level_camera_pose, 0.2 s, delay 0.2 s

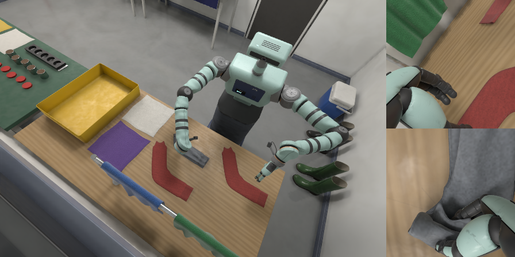R 26 989 545, -12 31 94, 3 95 -31, 6, tips 12 30 104, 17 47 106, 3 51 105. L 437 880 278, 0 100 0, 67 0 74, 40, tips 13 -13 104, 18 -66 106, 3 -66 106. Base. Camera 1832, 8 85 52, 100 -10 0
R506747386488531594503595469006t500500500i500500500m500500500 L609720319500600500567500574040t500500500i500500500m500500500 B500500500

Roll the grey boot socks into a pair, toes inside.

R507749384487539591506592461004t500501500i500499499 Lt500501500i500501500
